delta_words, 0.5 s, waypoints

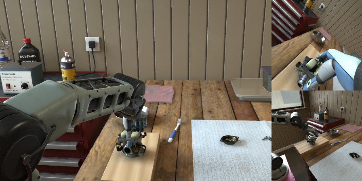R -33 464 903, 1 100 0, 14 0 99, 81, tips 13 -7 104, 18 87 105, 3 86 105, -11 86 102, -24 85 87. Camera 561, -2 33 94, 100 5 0

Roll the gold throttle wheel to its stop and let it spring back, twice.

R right 11 up 2 near 4 tipaway 3 cw 3 tipright 1t500500500i500500500m500500500r500500500l500500500
